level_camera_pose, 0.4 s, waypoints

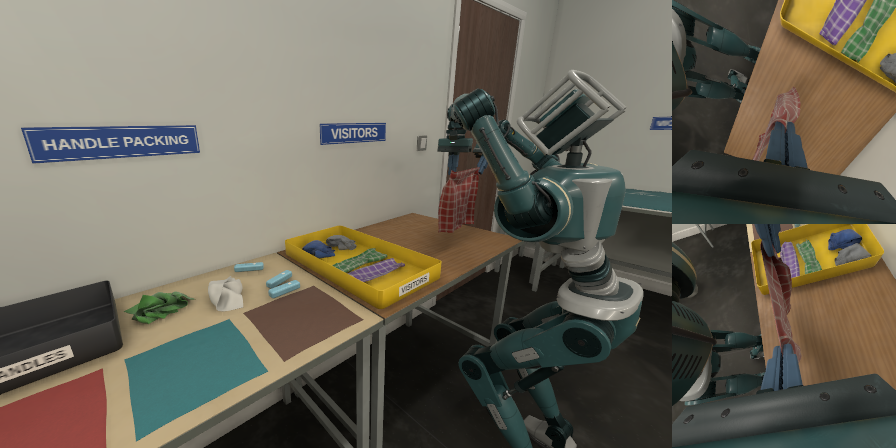R 584 179 1247, -49 78 -38, -62 0 79, 2. L 436 166 1149, -1 100 -1, -78 0 63, 2. Base. Camera 1287, -1 30 95, 100 2 0
R646545562451578462438500579002 L609541537499600499422500563002 B500500500

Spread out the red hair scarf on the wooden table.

R647544562451579462438500579001 L609542536499600499421500561000
